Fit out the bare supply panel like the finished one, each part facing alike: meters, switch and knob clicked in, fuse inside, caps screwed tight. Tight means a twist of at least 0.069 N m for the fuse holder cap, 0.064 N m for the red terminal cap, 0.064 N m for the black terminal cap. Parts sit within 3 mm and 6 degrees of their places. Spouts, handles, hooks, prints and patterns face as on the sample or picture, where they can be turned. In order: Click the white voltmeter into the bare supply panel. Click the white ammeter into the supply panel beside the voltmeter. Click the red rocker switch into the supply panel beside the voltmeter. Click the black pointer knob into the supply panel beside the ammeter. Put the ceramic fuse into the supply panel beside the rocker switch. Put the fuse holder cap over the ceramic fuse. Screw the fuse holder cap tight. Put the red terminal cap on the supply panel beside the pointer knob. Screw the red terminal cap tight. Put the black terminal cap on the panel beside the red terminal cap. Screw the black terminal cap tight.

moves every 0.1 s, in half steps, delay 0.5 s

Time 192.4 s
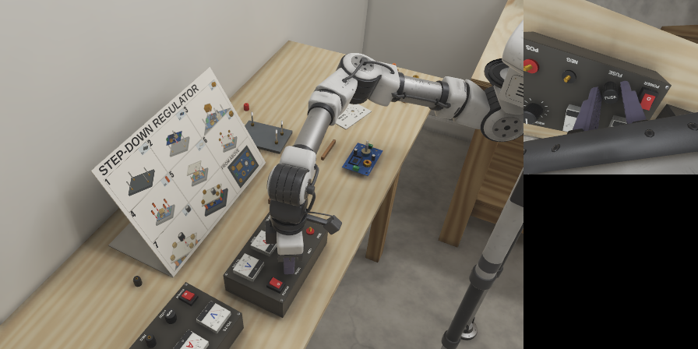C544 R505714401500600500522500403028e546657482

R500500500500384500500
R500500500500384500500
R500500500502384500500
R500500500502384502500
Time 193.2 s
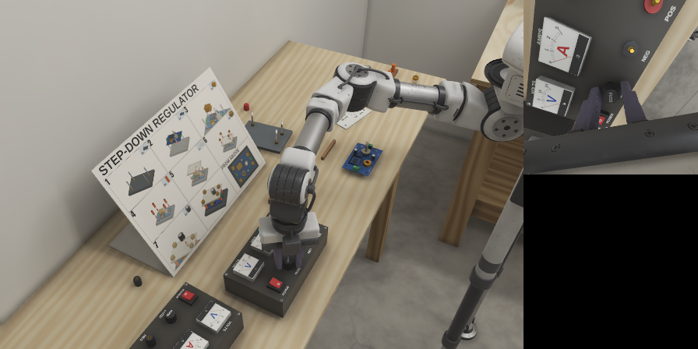C544 R505714402500600500591500542028e545662482

R500500500502392502472
R500500500502430502500
R500500500500472500500
hold
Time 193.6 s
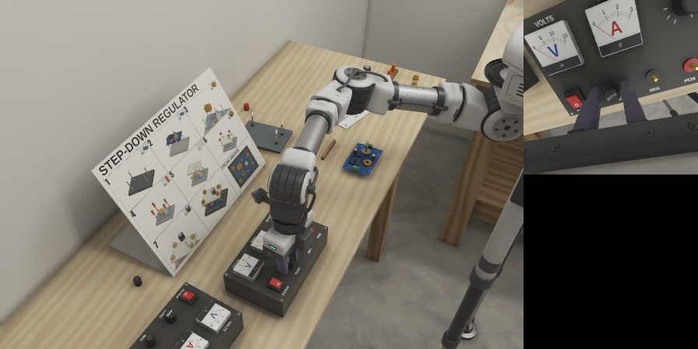C544 R505714401500600500530500595028e544664482

R500500500500508500500
R500500500500548500500
R500500500500590498500
R500502500498612498500
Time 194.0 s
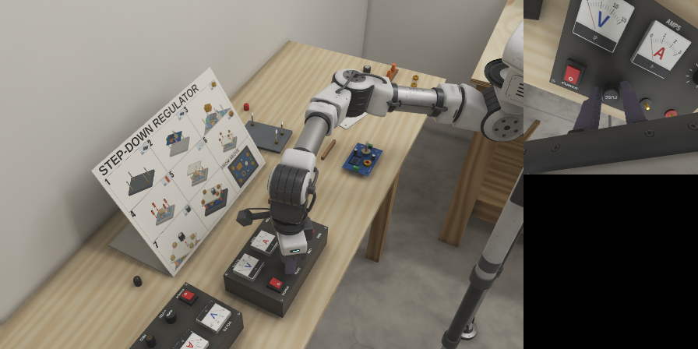C544 R505714402500600500479500598020e544665482

R500502500498614500500
R500502500498614500500
R500502500498616500500e500498502
R500502500498616500500
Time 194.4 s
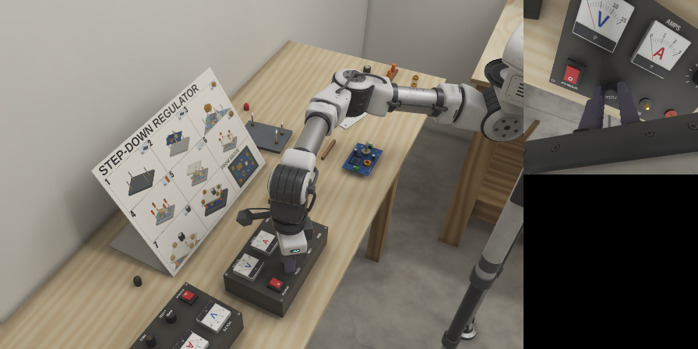C544 R505714402500600500501500600019e544665482

R500502500498616500500
R500502500498616500500
R500502500498616500500
R500502500498616500500
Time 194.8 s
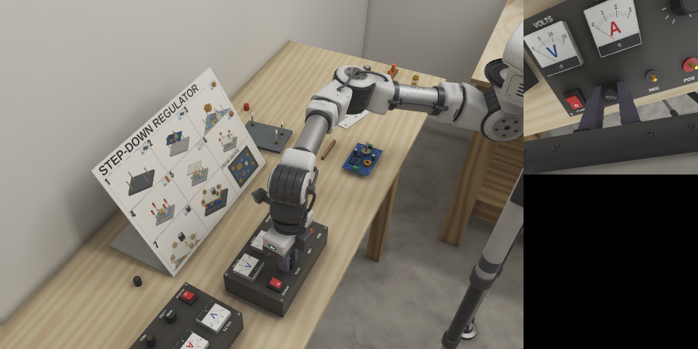C544 R505714402500600501574500567019e544663482

R500502500498616500500
R500502500498616500500
R500502500498616500500
R500502500498616500500
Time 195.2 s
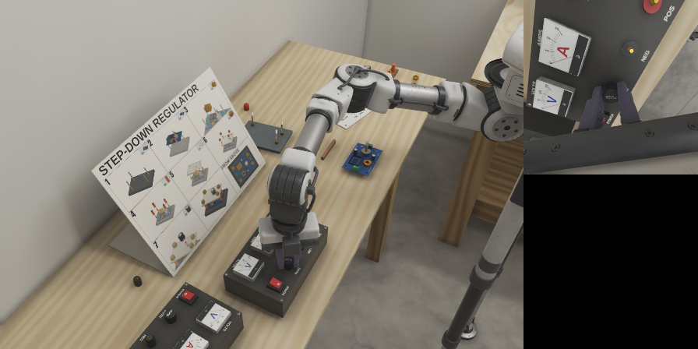C544 R505714402500600501598500480019e545661482

R500502500498616500500
R500502500498614498500
R500502500498614498500
R500502500498616500500
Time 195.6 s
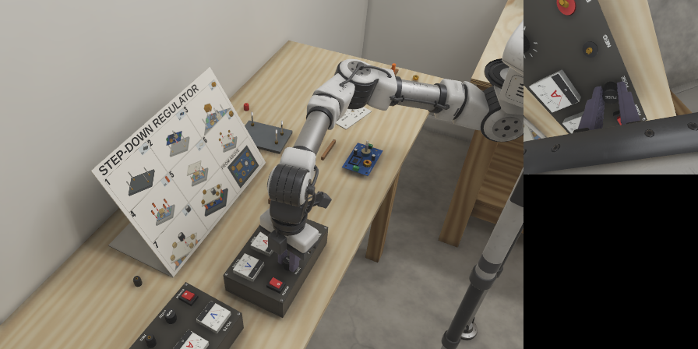C544 R506714402500600500559500420019e545658482

R500502500498616500500
R500502500498616500500
R500502500498616500500
R500502500498616500500
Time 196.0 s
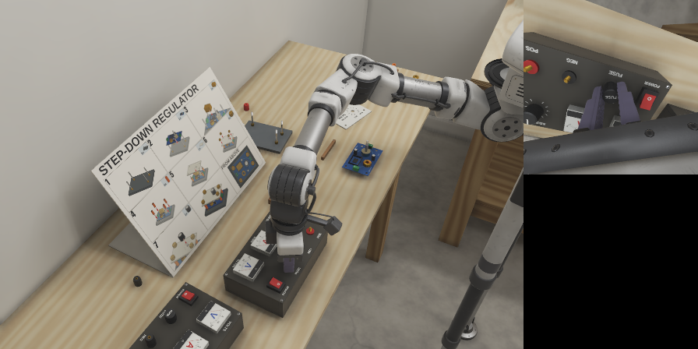C544 R506714401500600500471500404019e546655481

R500502500498608500510
R500502500498570500509
hold
hold
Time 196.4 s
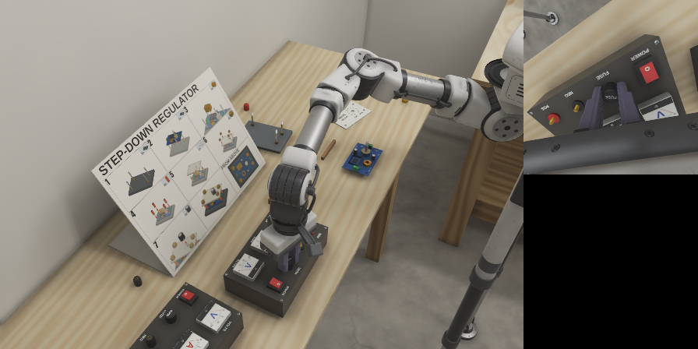C544 R506714401500600501414500448019e548651480

hold
R498498500500500500500
hold
hold
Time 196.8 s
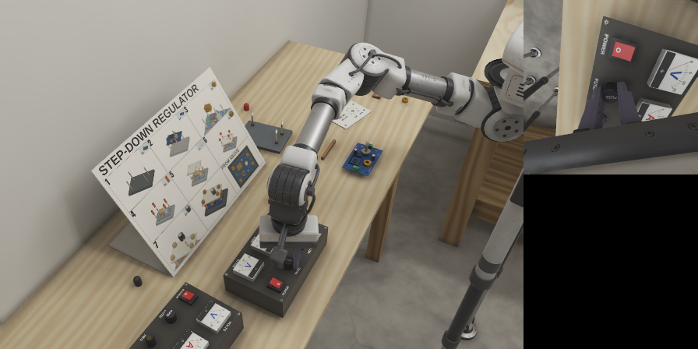C544 R506714401500600500400500508023e549648480

hold
R502500500500454500500
R502500500500406500500
R500500500500386500500
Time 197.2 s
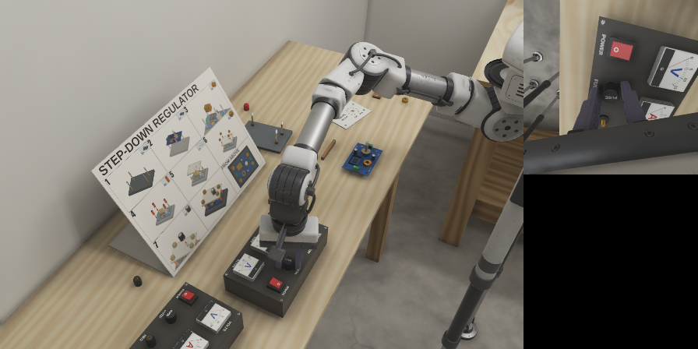C544 R505714402500600500400500508028e549648480

R498500500500386502500
R500500500500384502500
R500500500500384500500
R500500500502384500500
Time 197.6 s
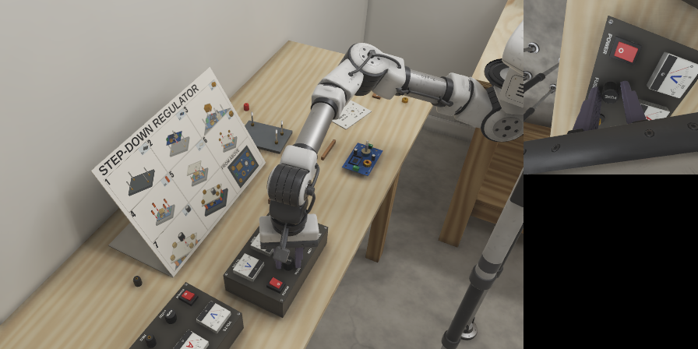C544 R506714401500600500403500476028e548650480

R500502500502384502500
R500500498500384502500
R500500500500384500500
R500500500500384500500
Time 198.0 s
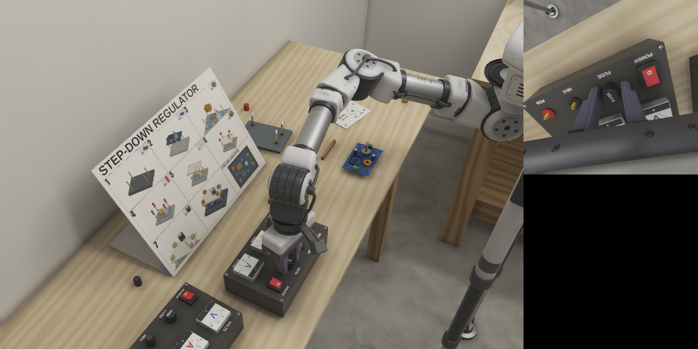C544 R505714402500600500461500408028e547654481

R500500500500384500500
R500500500500386500500
R500500500500386502500
R500500500500384502500
